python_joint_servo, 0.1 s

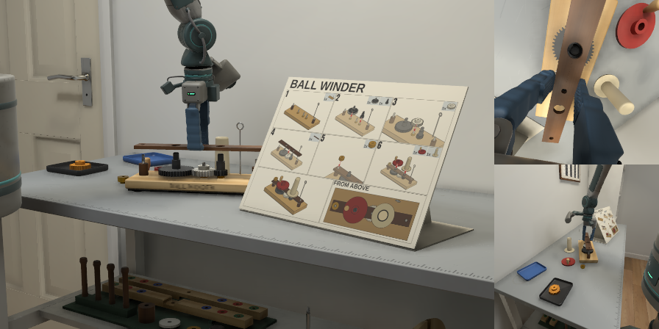R joints 32 52 101 10 24 30, 521 -282 106, 8 3 -100, 94 33 9, 37. Torso joints 327. Base. Camera -915 -1293 367, 84 52 -18, 52 -85 -1
arm.servo_j([0.552, 0.908, 1.765, 0.175, 0.418, 0.524])
arm.gripper.move(0.037)
torso.move(0.327)
base.move(0.000, 0.000, 0.000)

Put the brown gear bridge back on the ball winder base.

arm.servo_j([0.551, 0.914, 1.763, 0.175, 0.415, 0.524])
arm.gripper.move(0.028)
